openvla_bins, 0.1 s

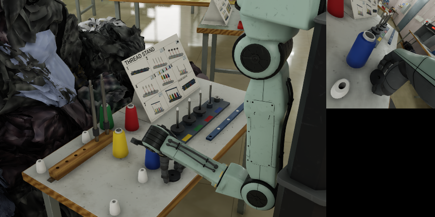R 36 231 1401, 1 85 52, 58 -43 69, 57, tips 19 14 149, 31 93 151, 8 87 150, -13 48 80. Camera 1695, -1 -86 -51

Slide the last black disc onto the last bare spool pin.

128 128 128 128 128 128 117 128 128 128 128 127 128 128 128 128 128 128 128
